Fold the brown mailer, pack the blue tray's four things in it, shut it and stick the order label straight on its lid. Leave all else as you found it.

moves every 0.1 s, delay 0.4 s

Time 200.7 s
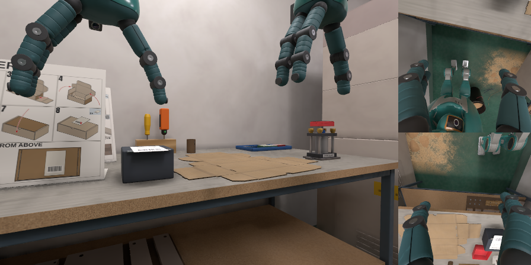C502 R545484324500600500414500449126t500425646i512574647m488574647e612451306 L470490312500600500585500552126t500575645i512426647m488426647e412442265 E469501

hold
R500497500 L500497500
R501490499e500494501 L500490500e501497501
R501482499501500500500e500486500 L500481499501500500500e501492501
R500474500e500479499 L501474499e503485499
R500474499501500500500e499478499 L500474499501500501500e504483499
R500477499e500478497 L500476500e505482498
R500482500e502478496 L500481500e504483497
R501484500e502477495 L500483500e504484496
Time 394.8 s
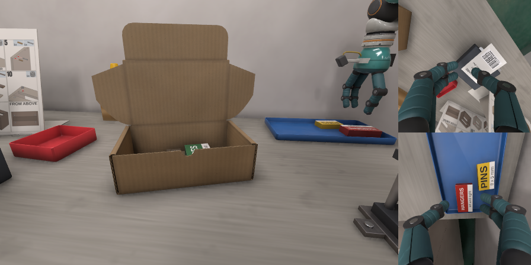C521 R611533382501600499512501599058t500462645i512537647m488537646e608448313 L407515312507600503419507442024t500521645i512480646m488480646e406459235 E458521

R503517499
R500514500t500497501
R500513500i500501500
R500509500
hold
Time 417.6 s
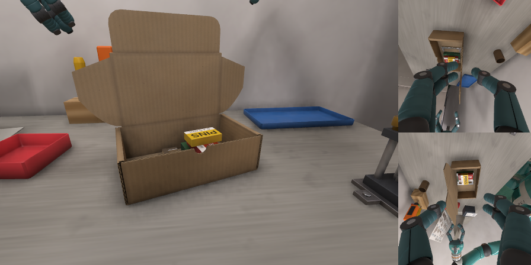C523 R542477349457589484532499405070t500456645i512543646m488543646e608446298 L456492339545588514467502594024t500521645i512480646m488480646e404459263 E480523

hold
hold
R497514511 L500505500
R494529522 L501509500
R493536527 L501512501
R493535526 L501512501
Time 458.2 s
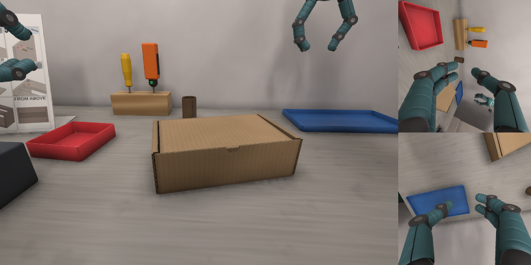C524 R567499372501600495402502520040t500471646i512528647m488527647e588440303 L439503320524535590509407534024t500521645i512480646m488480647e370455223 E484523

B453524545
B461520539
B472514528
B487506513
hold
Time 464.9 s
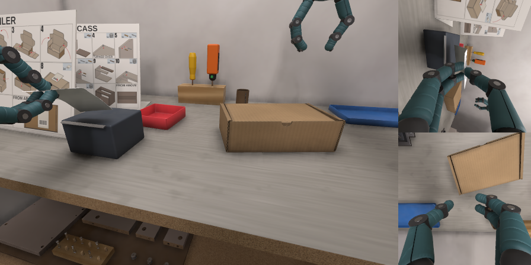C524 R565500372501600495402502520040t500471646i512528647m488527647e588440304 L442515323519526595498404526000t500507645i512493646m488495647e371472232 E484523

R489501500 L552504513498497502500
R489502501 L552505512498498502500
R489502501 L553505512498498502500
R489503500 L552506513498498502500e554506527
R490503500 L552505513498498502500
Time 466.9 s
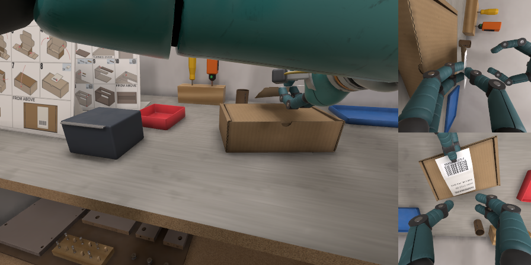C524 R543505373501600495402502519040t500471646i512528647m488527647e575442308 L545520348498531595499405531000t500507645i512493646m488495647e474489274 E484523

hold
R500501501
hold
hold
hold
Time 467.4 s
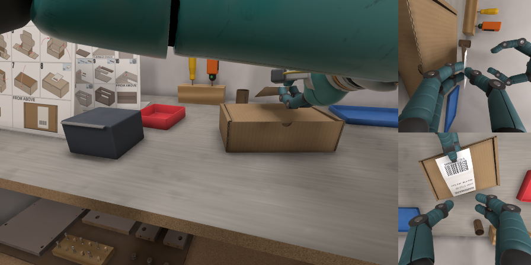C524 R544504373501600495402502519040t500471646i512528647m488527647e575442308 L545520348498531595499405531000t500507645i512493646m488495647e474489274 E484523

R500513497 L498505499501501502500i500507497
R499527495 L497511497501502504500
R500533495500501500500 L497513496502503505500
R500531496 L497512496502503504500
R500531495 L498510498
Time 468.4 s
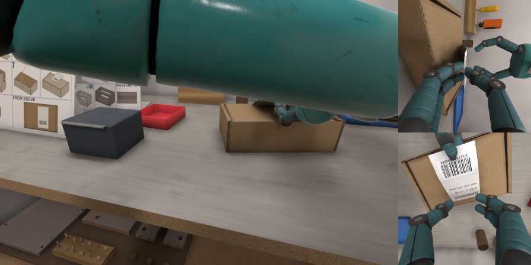C524 R543522370501600495402502520040t500471646i512528647m488527647e578447309 L543526347500529596507404529000t500507645i512493646m488495647e471492274 E484523

hold
hold
R500507500
R500513500
R500513500
R500509500 L500500501
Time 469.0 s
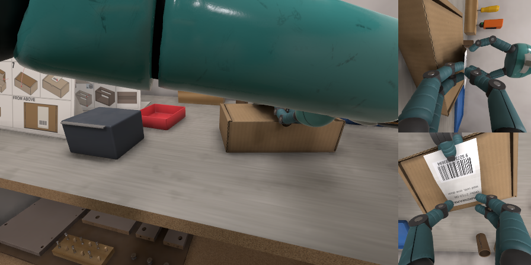C524 R543525370500600495402502520040t500471646i512528647m488527647e579449309 L543526347500529596507404529000t500507645i512493646m488495647e472493274 E484523

R500507500 L500500501
R500507500 L500500501
R500506500 L500500501
R500506500m500501500
R501506500
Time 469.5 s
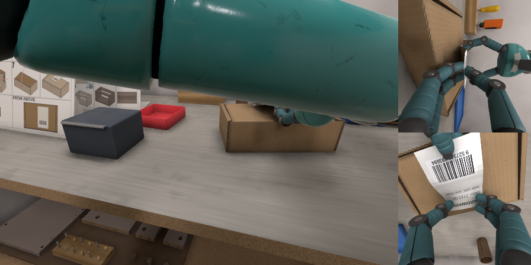C524 R543531370500600495402502520040t500471646i512528647m488527647e579452310 L543526347499529596507404529000t500507645i512493646m488495647e472493274 E484523

hold
Rm500502501
Rm500503501
Rt500502500m500503502 Lt500494497i500506497m500505498
Lt500498499i500502499m500502499
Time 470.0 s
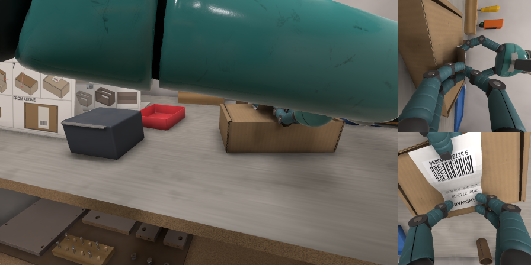C524 R543532370500600495402501519040t500470646i512528647m488527646e579453310 L543527348499529596507404529000t500507645i512493646m488495647e472493274 E484523

Rt500502499 Lt500501500i500499500m500499500
Rm500504502 Lt500502500i500498500m500498500
Lt500503500i500497500m500496500
Rt500499500 Lt500504500i500496500m500495500
Lt500507500i500492500m500490500
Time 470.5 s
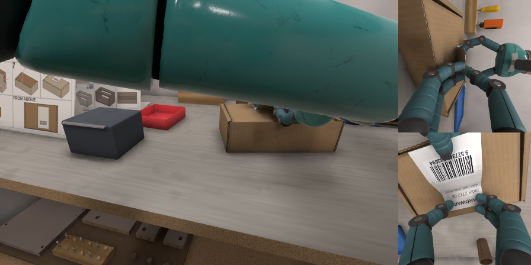C524 R543532370500600495402501519039t500471646i512528647m488527646e579452310 L543526347500529596507404529000t500508646i512492646m488494647e472493274 E484523

Rm500505503 Li500492500m500490500
Rm500506503 Li500495501m500491500
Lm500494500
hold
Rm500507502
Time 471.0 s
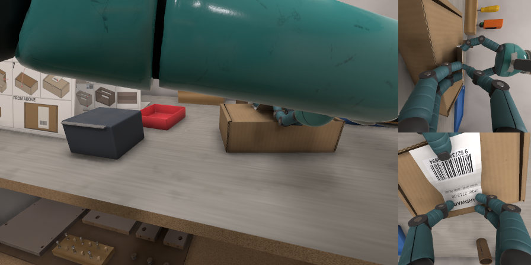C524 R543532370499600496402500519039t500471645i512528647m488526646e579452310 L543526347500529596507404529012t500515646i512484646m488486646e472493274 E484523

Li500502499m500499500
hold
Lm500500501
Rm500507502 Lm500503501
Rm500508502 Li500501500m500503500
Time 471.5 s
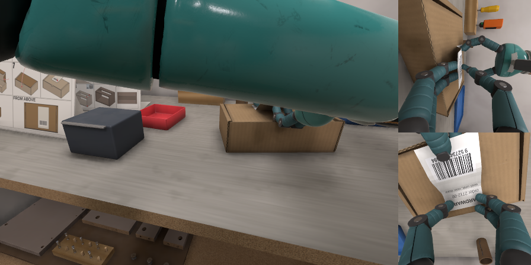C524 R543532370499600496402500519039t500471645i512528647m488527646e579452310 L543526347500529596507404529018t500516646i512481647m488482646e472493274 E484523

Rm500508503 L500501502
hold
Lm500501500
Rm500509502
hold
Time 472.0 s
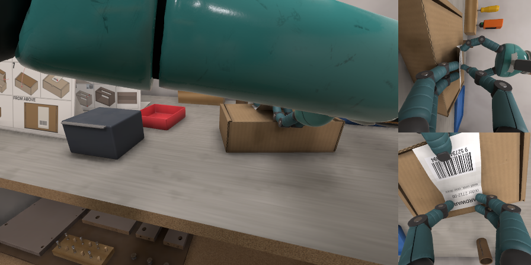C524 R543532370499600496402500519039t500471645i512528647m488527646e579452310 L543526348500529596507404529016t500516646i512483646m488484647e472493274 E484523

hold
L500500496
L500500491
L500500489
Rm500509502 L497499488i500502500
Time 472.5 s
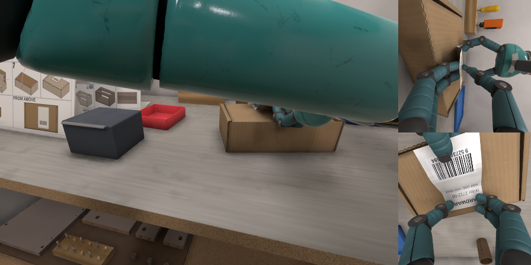C524 R543532370499600496402500520039t500471645i512528647m488527646e579452310 L543526348499529596507404529015t500516646i512484646m488484647e472493274 E484523

L483494484
L466490481
L455487484e452492512
Rm500509503 L454487488e453490509
L471492494
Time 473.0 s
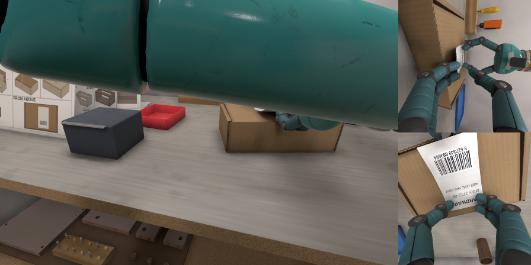C524 R543532370499600496402500520040t500471645i512528647m488528646e579452310 L540525341500529596507404529015t500516646i512484647m488485647e467493275 E484523

L490498499
L499501501
Rm500510502
hold
Rm500510502
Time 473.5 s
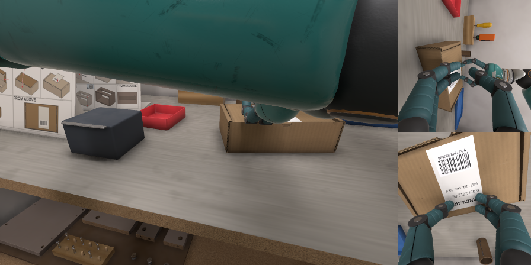C524 R543532370500600496402500520039t500471645i512528647m488527647e579452310 L523520335500529596507404529014t500516646i512485647m488485647e450490279 E484523

R500503498
R500497494500500499500
R499495487501500499500
R500496478503500499500m500504501e516480490
R500501478504500500500m500494499e517484490
R500507487m500492498
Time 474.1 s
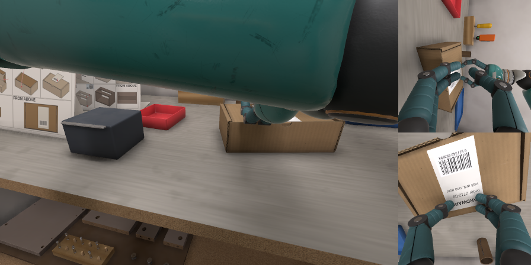C524 R543531369500600496402501520042t500471645i512528647m488533648e580451309 L523520335499529596507404529014t500516646i512485647m488485647e449490279 E484523

R500509496m500492498
R500506500
R501501497
R502495490m500498500
R501493482m500498500
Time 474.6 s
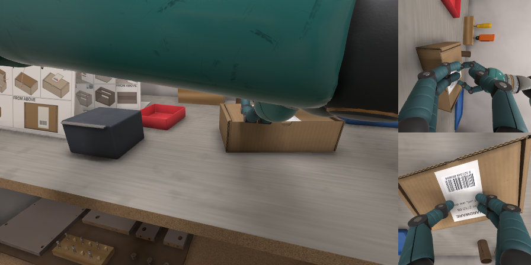C524 R543532361500600501402500520041t500471645i512528647m488530647e587446306 L523520335499529596507404529014t500516646i512485647m488485647e449490279 E484523

R500495474m500499500
R500503475
R500509485
R500511495m500501500
R500506499
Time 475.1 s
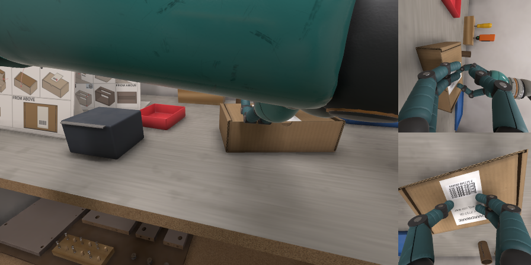C524 R543530356500600500402500520040t500471645i512528647m488528647e589444304 L523520335500529596507404529014t500516646i512485647m488485647e449490279 E484523

hold
hold
R501483504 L489494500t500508500i500492500m500492500
R501465509499500499500m500502501 L477487500t500513500i500487500m500487500
R499459520498500500500 L472483500
R499466529497500500500 L473485500m500493500
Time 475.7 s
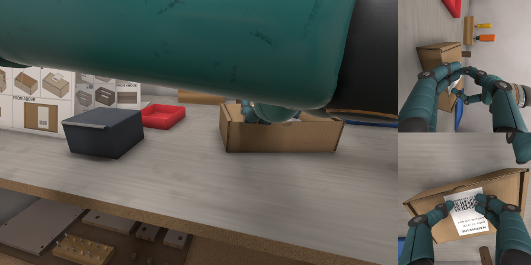C524 R543533350500600500402500520039t500471645i512528646m488527646e593443303 L523520335499529596507404529014t500516646i512485647m488485647e449490279 E484523

R500469534496500499500m500499500 L473486501
R500471533497500499500 L475486501
R499483520498500500500 L485491500
hold
R501500501
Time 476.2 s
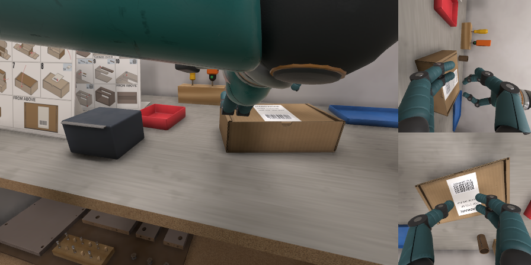C524 R543517358500600498402500520040t500471645i512528646m488529647e590440303 L513514335500529596507404529038t500528646i512473647m488473647e438486280 E484523

hold
hold
L499500500
hold
R500501500
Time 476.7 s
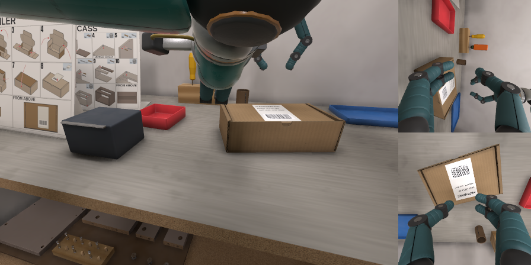C524 R543509367500600494402501520040t500471645i512528646m488528647e581441306 L506510335500529596507405529040t500529646i512472647m488472647e431483279 E484523

hold
hold
hold
hold
hold
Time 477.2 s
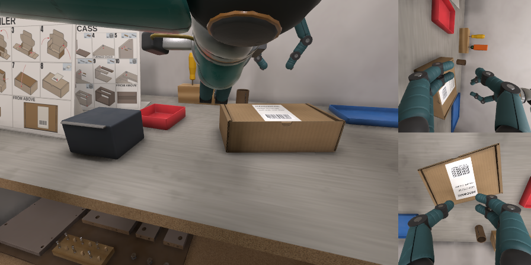C524 R543509367500600494402502520040t500471645i512528646m488528647e581441306 L506510335499529596507405529040t500529646i512472647m488472647e431483279 E484523

hold
hold
hold
hold
hold
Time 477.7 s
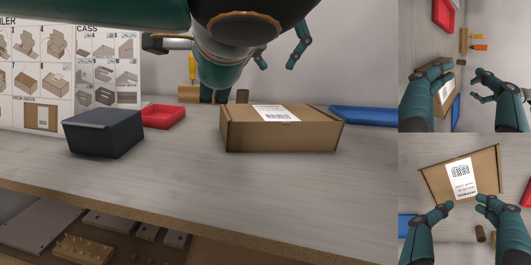C524 R543510367501600494402502520040t500471645i512528646m488528647e581441306 L506510335499529596507405529040t500529646i512472647m488472647e431483279 E484523

done
